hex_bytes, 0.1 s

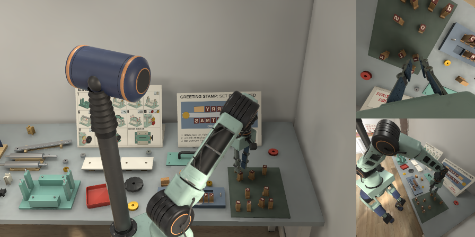R 218 1132 1243, 0 100 0, -80 0 -60, 26. Base. Camera 2015, -2 58 82, 100 4 0

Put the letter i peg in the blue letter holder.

7FE805839800800800CFC800800800
